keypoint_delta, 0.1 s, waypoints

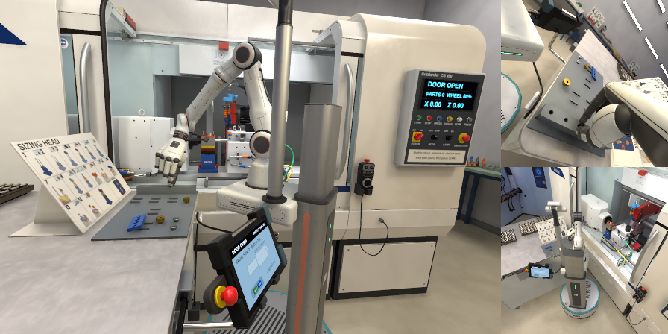R -336 292 1038, -18 98 0, -4 0 -100, 0, tips 21 53 177, 23 82 178, 9 62 102, -14 57 90, -30 56 81. Base. Camera 1273, 1 20 98, 100 -4 0

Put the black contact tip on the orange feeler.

R500500499500500502500500502t501511497i502489497m500500495r500500496l501501497 B500500500
